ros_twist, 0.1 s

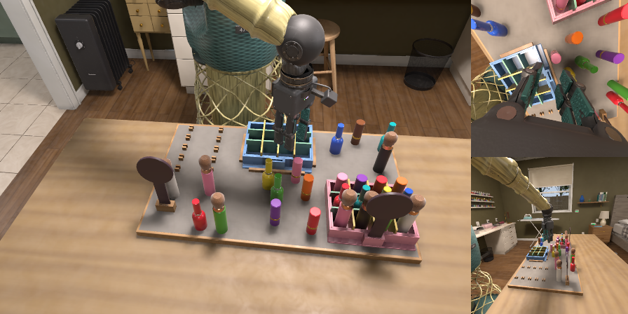R 748 25 153, 0 0 -100, 62 -78 0, 34. Camera 1295 -151 679, -69 6 -72, 13 99 -5

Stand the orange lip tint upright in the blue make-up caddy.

twist: {linear: {x: 0.180, y: 0.058, z: -0.012}, angular: {x: -0.01, y: -0.04, z: 1.40}}
gripper: {position: 0.034}
